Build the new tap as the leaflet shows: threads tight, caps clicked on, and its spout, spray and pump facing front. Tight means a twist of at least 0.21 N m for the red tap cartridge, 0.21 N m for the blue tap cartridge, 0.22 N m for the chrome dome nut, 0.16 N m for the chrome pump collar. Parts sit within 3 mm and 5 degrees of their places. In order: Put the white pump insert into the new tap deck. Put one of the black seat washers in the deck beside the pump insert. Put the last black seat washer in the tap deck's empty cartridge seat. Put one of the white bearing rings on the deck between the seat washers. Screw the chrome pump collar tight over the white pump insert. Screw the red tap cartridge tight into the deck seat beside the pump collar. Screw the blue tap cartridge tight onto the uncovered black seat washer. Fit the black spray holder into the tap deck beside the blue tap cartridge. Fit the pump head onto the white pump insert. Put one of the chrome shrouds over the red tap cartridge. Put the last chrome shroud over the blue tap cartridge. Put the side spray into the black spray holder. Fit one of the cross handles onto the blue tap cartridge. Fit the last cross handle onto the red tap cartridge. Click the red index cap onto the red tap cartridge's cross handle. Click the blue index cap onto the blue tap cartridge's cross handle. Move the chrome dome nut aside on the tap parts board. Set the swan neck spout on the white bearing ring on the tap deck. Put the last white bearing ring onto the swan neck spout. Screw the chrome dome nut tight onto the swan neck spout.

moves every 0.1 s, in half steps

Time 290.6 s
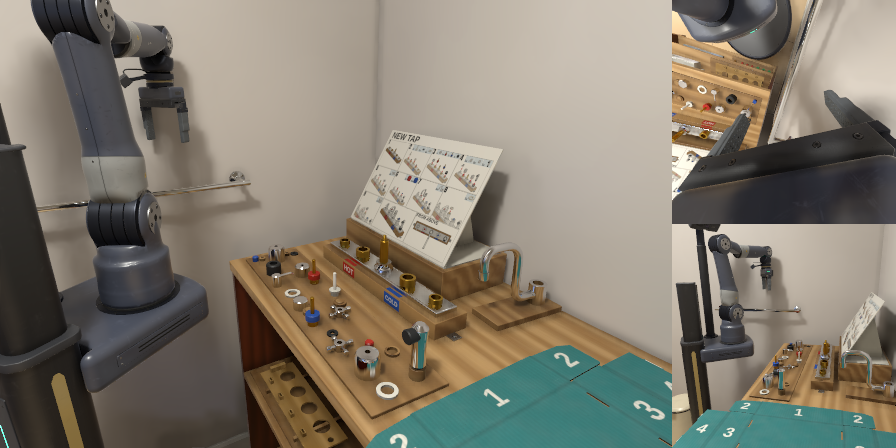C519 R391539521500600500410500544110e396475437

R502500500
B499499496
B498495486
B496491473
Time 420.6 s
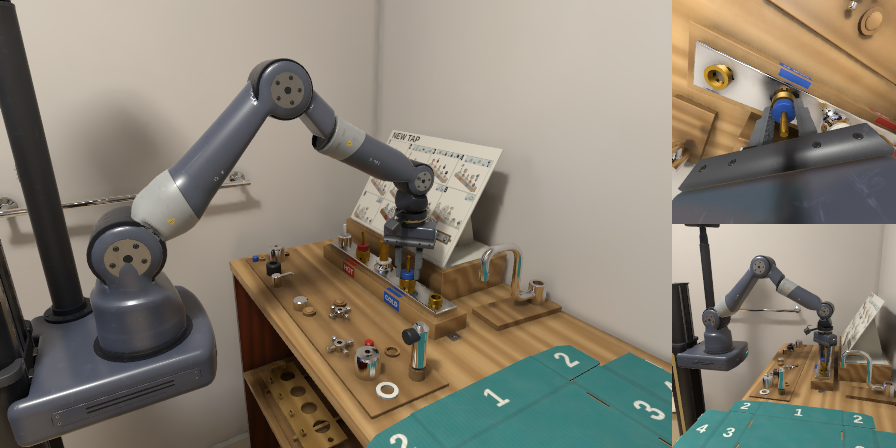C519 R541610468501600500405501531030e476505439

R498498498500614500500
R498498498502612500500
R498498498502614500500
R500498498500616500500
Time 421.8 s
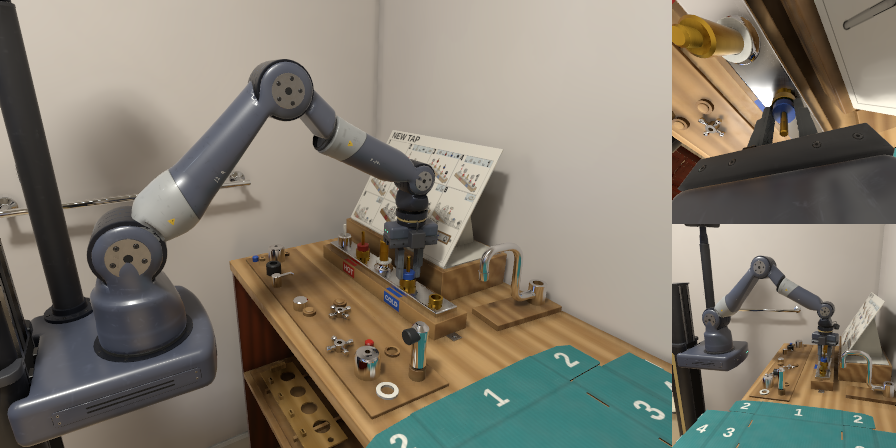C519 R541610468500600500597500523030e476505439

R498498496500584500500
R498498496500562500500
R498500498500548500500
R498500500500532500500
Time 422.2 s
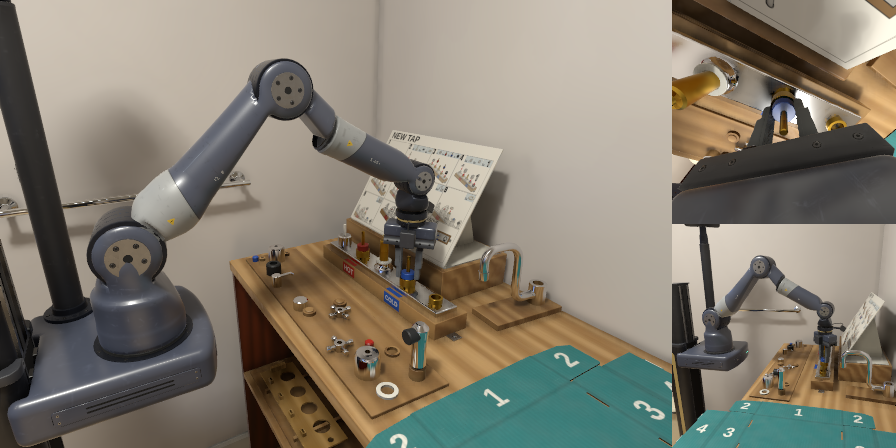C519 R541610468500600501594500465030e476505438

hold
R498500498500508500500
hold
hold
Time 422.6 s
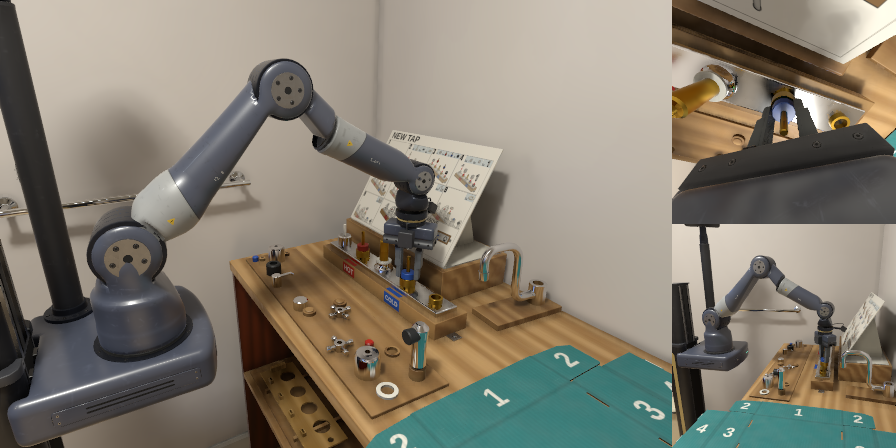C519 R541610468500600500591500459030e476505438

R498500498500504500522
hold
R498500498500502500500
hold
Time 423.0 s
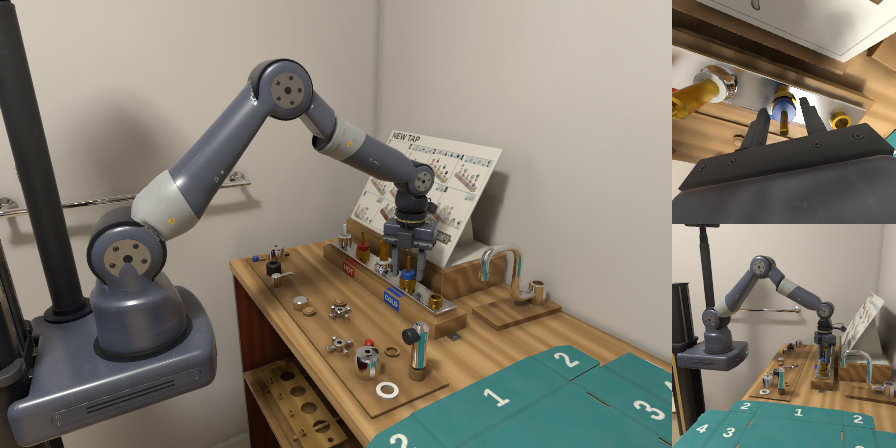C519 R541610468500600500591500458049e476505439

hold
hold
R498482500
R498458500
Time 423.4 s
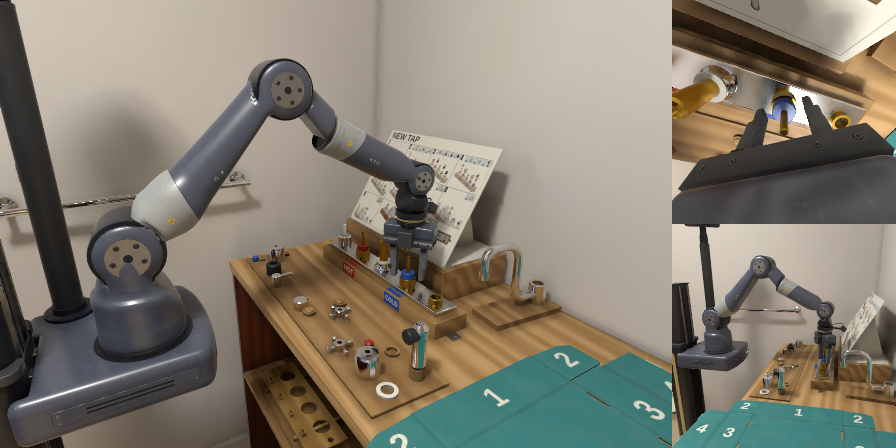C519 R541609468500600500591500458052e475505438

R492432501500496500500
R482412505500488500500
R467410512500474500500
R447422520500458500500
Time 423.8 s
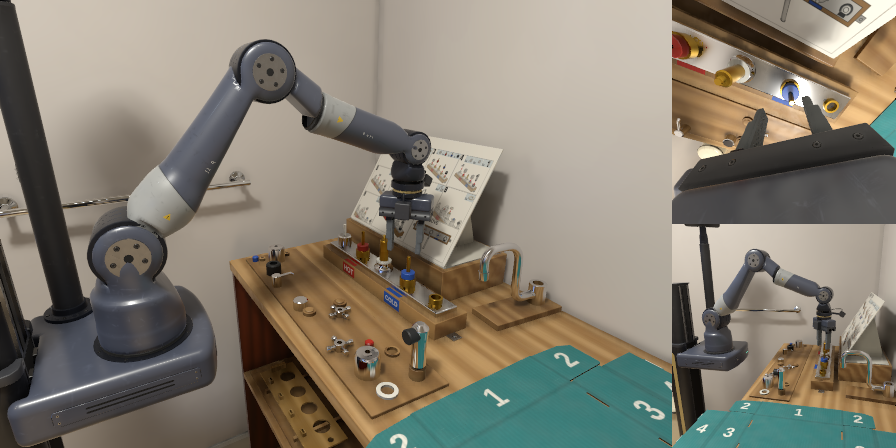C519 R537592470500600500595500468052e468497436

R428446529500444500500
R416476534500434500500
R416500534500430500500
R420514532500430500500
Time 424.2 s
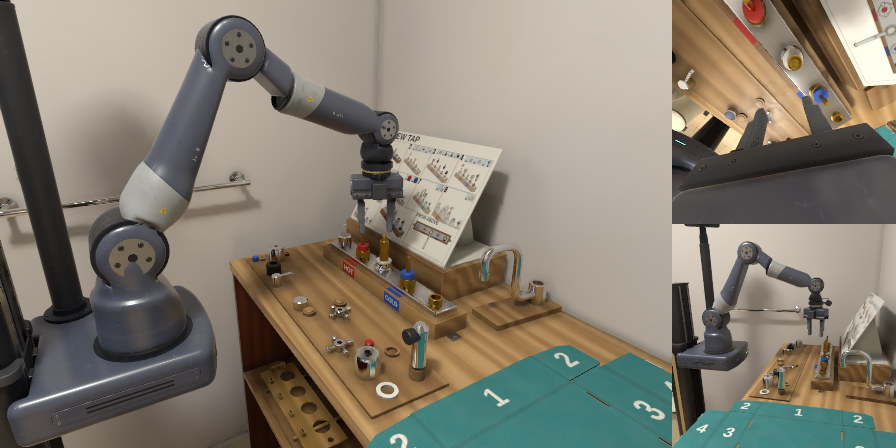C519 R520585477501600500599499516052e455489437

R426520529500432502500
R428522529500430502500
R428522529500430500500
R430522527500430500500
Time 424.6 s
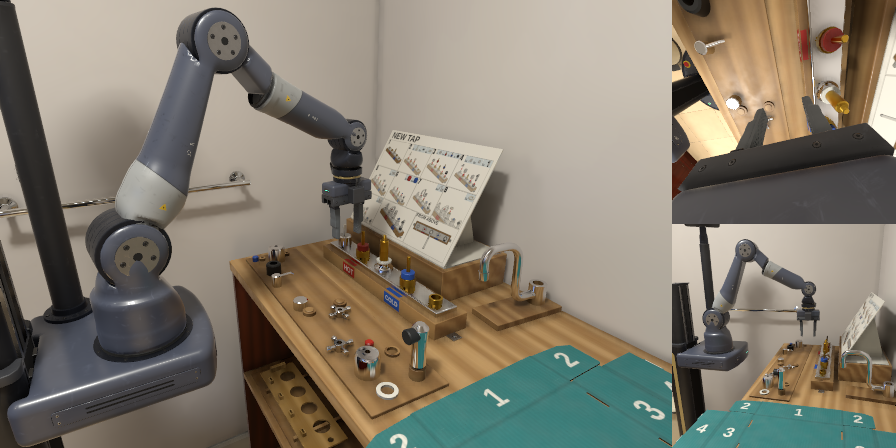C519 R504590484501600500577500564052e448486439

R432522527500430500500
R432522529500430502500
R430522529500430502500
R428524529500430500500
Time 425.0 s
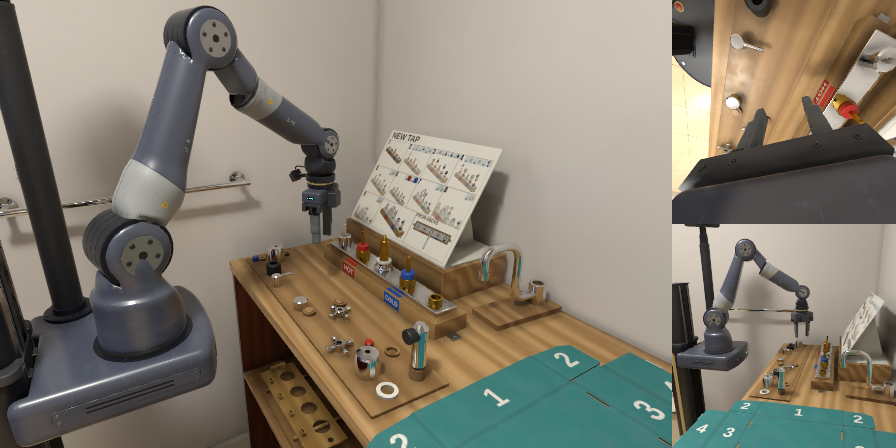C519 R489596491500600500533500594052e443485442

R426526529502430500500
R422526532502430502500
R420530532500434502500
R416538534500436500500
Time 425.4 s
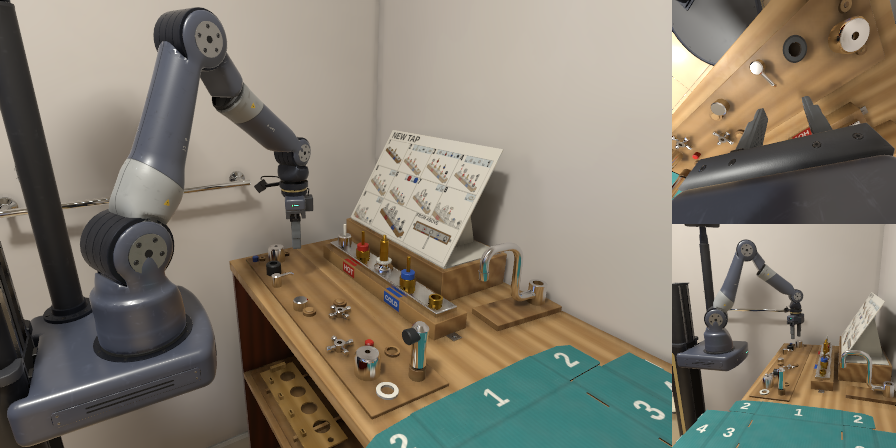C519 R472602498500600500480500598052e437485446

R424542532500446500500
R438544525500462500500
R457542517502478502500
R478540506502490502500
